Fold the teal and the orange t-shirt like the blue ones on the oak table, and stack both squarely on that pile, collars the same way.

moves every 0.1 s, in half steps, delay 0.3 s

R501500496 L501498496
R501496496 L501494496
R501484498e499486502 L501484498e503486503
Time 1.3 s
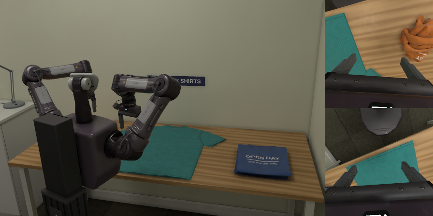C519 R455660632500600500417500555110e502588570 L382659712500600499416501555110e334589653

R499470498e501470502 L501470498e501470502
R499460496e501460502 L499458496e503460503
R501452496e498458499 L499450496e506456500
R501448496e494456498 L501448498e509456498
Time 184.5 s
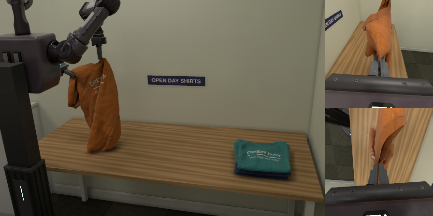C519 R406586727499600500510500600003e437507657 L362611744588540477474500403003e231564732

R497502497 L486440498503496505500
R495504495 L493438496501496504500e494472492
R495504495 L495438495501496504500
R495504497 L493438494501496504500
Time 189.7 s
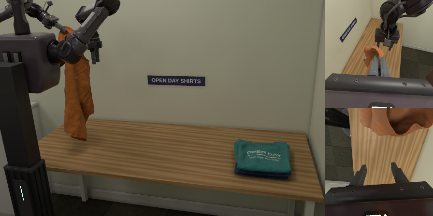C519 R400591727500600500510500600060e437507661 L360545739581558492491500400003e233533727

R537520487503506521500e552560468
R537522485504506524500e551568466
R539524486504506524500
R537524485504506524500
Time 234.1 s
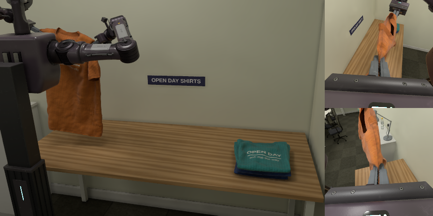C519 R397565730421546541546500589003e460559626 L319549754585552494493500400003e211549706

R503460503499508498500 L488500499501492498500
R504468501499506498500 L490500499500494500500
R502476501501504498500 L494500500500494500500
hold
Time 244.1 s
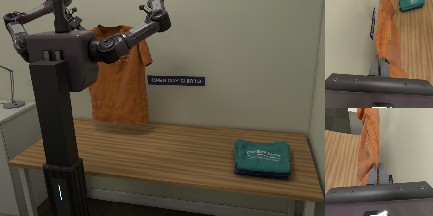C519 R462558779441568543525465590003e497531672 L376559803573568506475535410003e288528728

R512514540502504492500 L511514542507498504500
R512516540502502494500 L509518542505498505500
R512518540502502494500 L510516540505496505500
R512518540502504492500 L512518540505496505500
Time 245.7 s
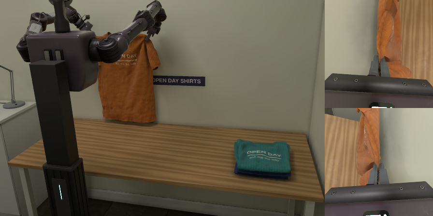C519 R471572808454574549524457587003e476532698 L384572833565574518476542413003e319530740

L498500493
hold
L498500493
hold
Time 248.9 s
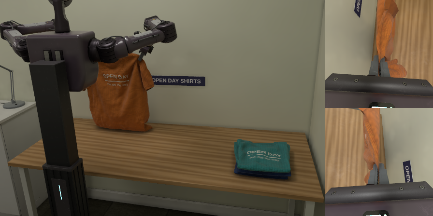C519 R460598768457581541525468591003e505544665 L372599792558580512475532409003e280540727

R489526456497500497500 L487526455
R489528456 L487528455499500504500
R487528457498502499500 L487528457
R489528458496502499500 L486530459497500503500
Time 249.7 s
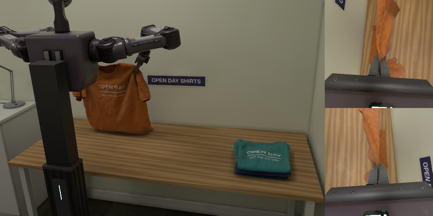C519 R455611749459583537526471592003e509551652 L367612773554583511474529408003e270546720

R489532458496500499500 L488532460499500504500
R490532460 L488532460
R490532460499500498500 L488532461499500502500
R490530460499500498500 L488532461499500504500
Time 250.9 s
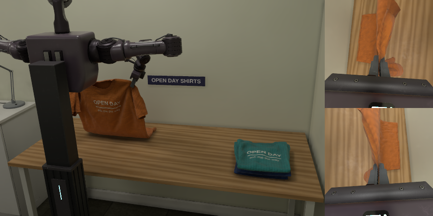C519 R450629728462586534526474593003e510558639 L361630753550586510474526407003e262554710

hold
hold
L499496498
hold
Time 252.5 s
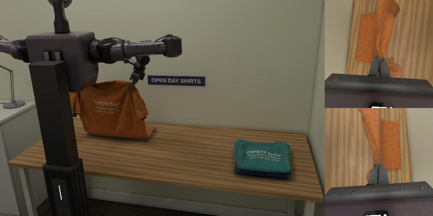C519 R449632727463586534525474593003e510558638 L361632751549586510474526407003e262555710

R491538464499500496500 L488538466
R490538466 L490538466501500502500
R491538464499502498500 L488538466501500504500
R493538465499502496500 L488538466501500504500
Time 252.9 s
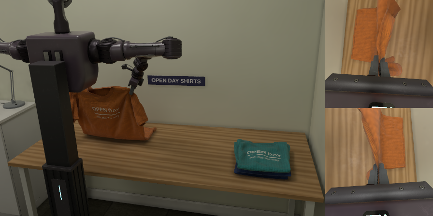C519 R448640720466588534525474593003e510560635 L359640744547587511474526407003e261557708

R491538464499500496500 L488538466501498504500
R491536464499500496500 L488538466
R493538465 L488538466501500502500
R491538464499502498500 L489538464501500504500e496514493
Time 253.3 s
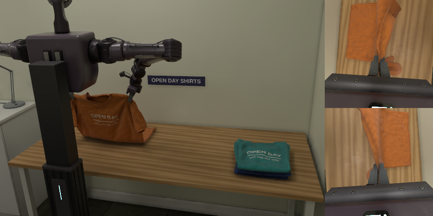C519 R446649713468589534526474593003e509562632 L357649737545589512474526407003e260560706

R491538464499502496500 L491538464501498504500e499516498
R490538466499500496500 L488540466501498504500
R492540467499500496500 L490538468503500505500
R492540467499502496500 L490538468
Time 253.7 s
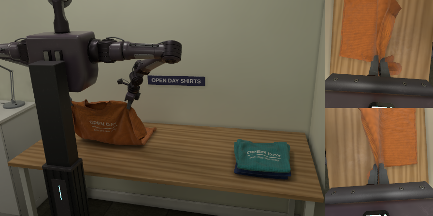C519 R444657705471590533526474593003e509563630 L355657730542590513474525407003e259563704

R493538465 L490538466501498502500
R492538467499500498500 L488538466501498504500
R494536469499500496500 L490536468e503516503
R493530473e499516504 L491532473501500502500e503518497
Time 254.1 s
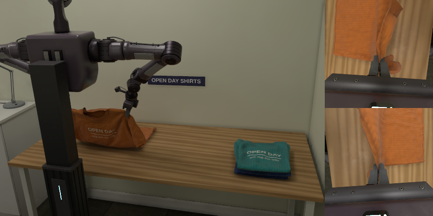C519 R442666698474591533526474593003e509565631 L352666723540591514474526407003e259565704

R494522478501502498500 L493524480501500502500e502514501
R496516482 L495516486
R498508491 L496508491
hold
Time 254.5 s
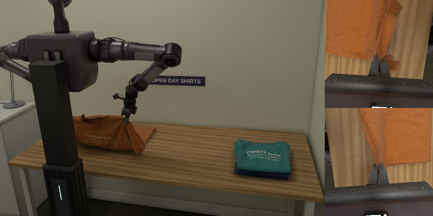C519 R441674692476592532525474593003e509567632 L351674717537592515474526407003e259568705

hold
hold
hold
hold
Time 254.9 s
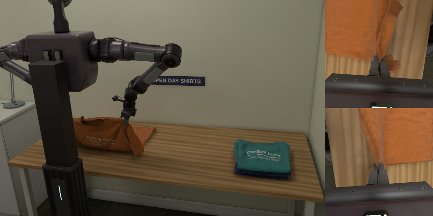C519 R440676691477592532526474593003e509568633 L350676716537592515474526407003e260569705

hold
hold
hold
hold
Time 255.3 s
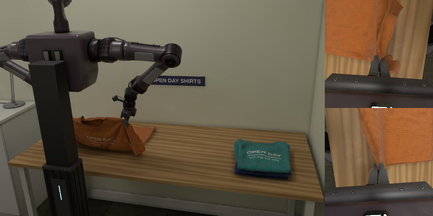C519 R440676691477592532526474593003e509568632 L350676716537592515474526407003e260569705

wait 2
R500504494499500498500 L500504494499498502500
R498510491 L499510489499498504500
R495516486497500497500 L495516486499500504500
R494520482495500497500 L496518484499500504500
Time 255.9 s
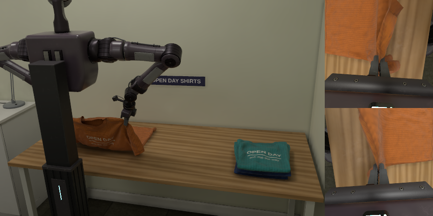C519 R440676691477592532526474593003e509568632 L350676716537592515474526407003e260569705

R495522480495500497500 L495522480498498506500
R496524478495502497500 L494526478496498507500
R493526480495502497500 L493526480497500505500
R493526480495502497500 L496526478498500506500
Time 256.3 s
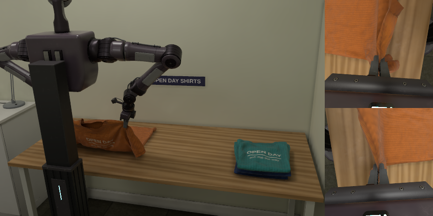C519 R440679688479593530526476594003e509570636 L350679713534593515474525407003e261571707

R491526481495500497500 L497526479498498508500
R490526483495500495500 L501526480498498508500
R488526484495502495500 L503526480498500506500
R488526484495502495500 L503526480498500506500
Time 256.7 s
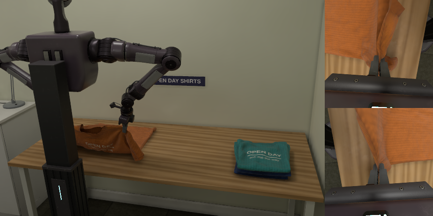C519 R438685684482595526526479594003e509573640 L349685709530595513474521406003e264575710

R486526484495500495500 L503526480498498508500
R486526484495500495500 L503526480500498508500
R488526484495502495500 L501526480500500506500
R490526483495502495500 L499526479498500506500e524522517
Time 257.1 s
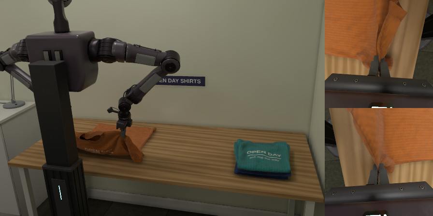C519 R436691681486596523526481595003e508579646 L349691705525596512473519405003e269581715

R490526483 L499526479498498506500
R490526483497500497500 L501526482498498506500
R490524483495500497500 L501524482498500506500
R492520485497500497500 L500520484499500504500
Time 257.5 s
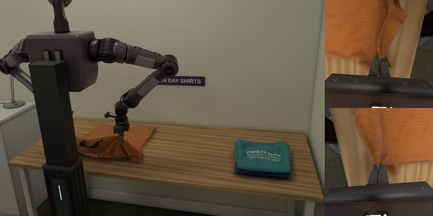C519 R433697678490598520526484595003e505585652 L350697701519597511473516405003e274586719

R492516490497502497500 L499516487499500504500
R494512492 L499512489
R498506493499500498500 L500506494
hold
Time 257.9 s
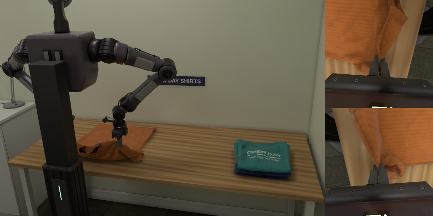C519 R431703675492598517526485595003e503590656 L350703697515598511474515405003e279592720

hold
hold
hold
hold
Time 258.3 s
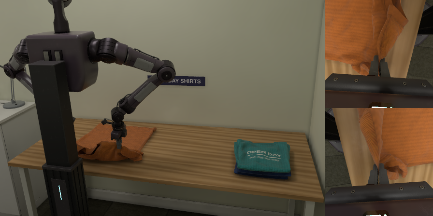C519 R431705674494599516527486595003e501592657 L350705696514598510473514405003e280593721

L498500499
hold
L500500500
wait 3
R500502494 L495502495
R501506490502500501500 L492506490
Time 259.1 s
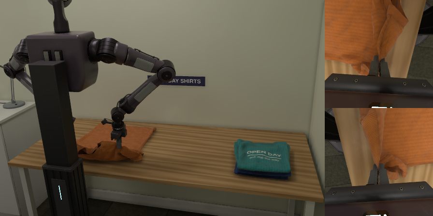C519 R431705674494599516527486595003e501592657 L350705697514598510473514405003e280593721

R502512484 L489510487502500501500
R504514478502500499500 L486514484502500499500
R504516476502500499500 L484516481502500499500
R503518474504500499500 L483518479504500499500
R503518474 L483518479
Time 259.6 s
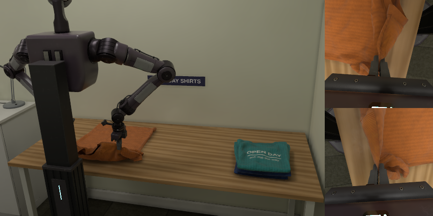C519 R431706672494598517527486595003e501592656 L349706695514598511473514405003e280594720

R503518474504500501500 L485518479502500499500
R501520473506500502500 L487520478503500497500
R500520475506498500500 L487522478505500495500
R500520477506498500500 L487520478505500495500
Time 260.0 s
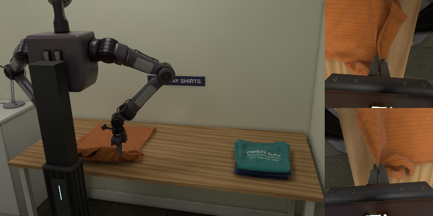C519 R432710667495598519526483595003e500594656 L345710691515598513473517405003e280596719

R500520477506500502500 L489520480505500497500
R498520475506500502500 L489520480505500497500
R498520477506500502500 L489522478503502495500
R497524479503500503500 L491524481
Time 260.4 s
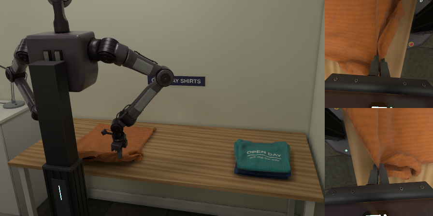C519 R432715662494597523526479594003e498598656 L343715687518597516474521406003e282600718

R497524481501498502500 L493524481501500496500
R496522482501498502500 L494522482
R496520482501500502500 L494520484499500498500
R497516487501500502500 L495516488499500498500
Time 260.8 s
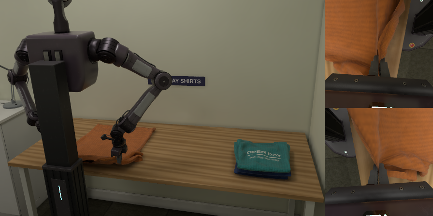C519 R432720657492596527526476593003e495603655 L341720683521596519474524406003e285604716

R499512489 L496512491
R499506496
hold
hold
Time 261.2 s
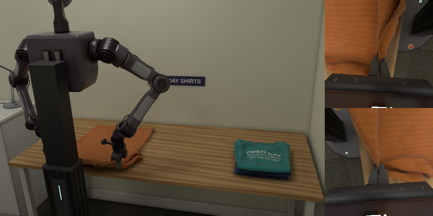C519 R431725654490596528526475593003e492607654 L340725680523596518475524406003e287608714

L498500499
hold
hold
hold
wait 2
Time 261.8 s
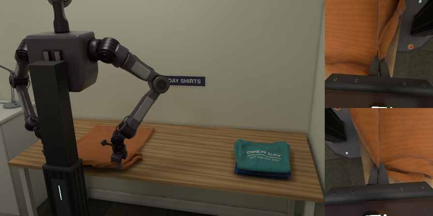C519 R431725654490596528526475593003e492607654 L339725679523596518475524406003e287608714

R503506497498500501500 L497506497498500499500
R503512495496500501512 L495512497498500501512
R502510494496500501500 L495510495496500501500
R498506491495500503533 L498506493496500501533
R497502487493500502500 L497502489493500502500
R496500484493500502500 L496500484491500502500e489496495
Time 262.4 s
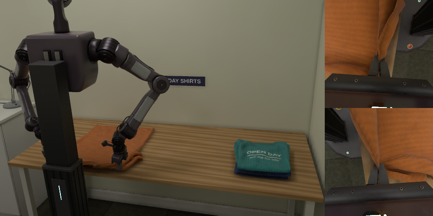C519 R431727653490596526526477594003e492607654 L339727679523596517474523406003e287609714

R494498484491500502500e507494488 L496500484493500502500e484494491
R494498484491498502500e509494484 L496498482491500502500e486494492
R493498480489500501500e507494489 L496496478488500505500e490494497
R492494475487500501500 L492494475488500507500
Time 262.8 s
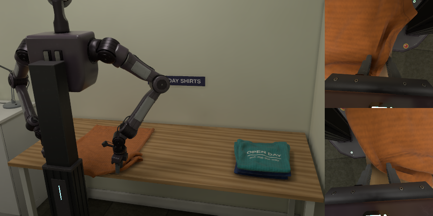C519 R431727651488597521527483595036e493607654 L338728677521597512474517405036e286608713

R493490473484500500500 L491490473487500509500
R491488471482500499500 L491488471485500508500
R493484473484500498500 L493484473487500511500
R494476476485500496500 L494476478491500512500
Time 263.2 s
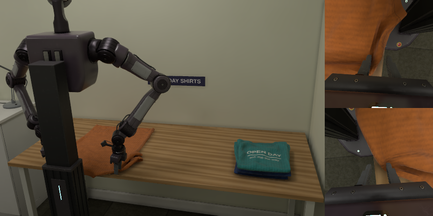C519 R430726646487598512526492596036e494605652 L337727672517598503474508404036e284607712

R495464486487500494500 L495464486493500511500
R499454498491500494500 L499454498497500510500
R505444514496500493500 L505444514499502510500
R508436531498500491500 L508436531502502509500
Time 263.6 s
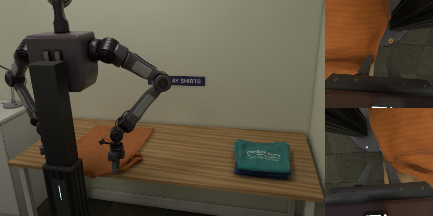C519 R428722641489599500526503596036e496603652 L335722666509599494474497404036e282605713

R512432547499500489500 L512432549504500507500
R517434560501500490500 L517434560506500508500
R519438567504500493500 L519438567507500504500
R521444570507500496500 L520444572508500500500
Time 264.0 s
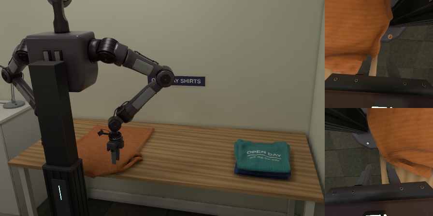C519 R429709646495600496527505596036e500597651 L337709671502600494473495404036e278599714

R519450567 L519450569
R517456560 L517456560502500501500
R513470545 L511470544
R508484525 L505484526
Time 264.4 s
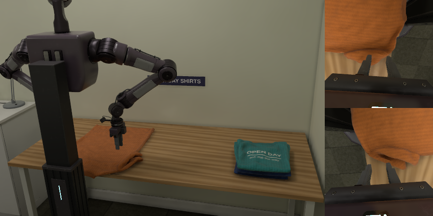C519 R434694663500600500527500596036e504588651 L342694689501600500473500404036e275591717

R504494509 L502492509
R500498500
L499500496
hold
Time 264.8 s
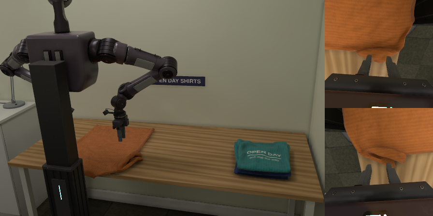C519 R436690670500600500527500596036e504587653 L343690696500600500473500404036e276589719

hold
hold
hold
R498500499
hold
